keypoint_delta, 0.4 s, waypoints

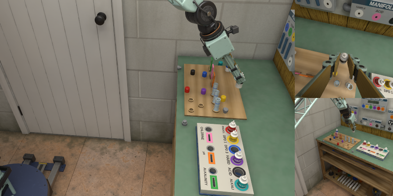R 381 650 926, 57 82 1, 0 1 -100, 27. Camera 821, 0 64 77, 100 0 0

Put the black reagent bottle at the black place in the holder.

R490500431503500424463500443
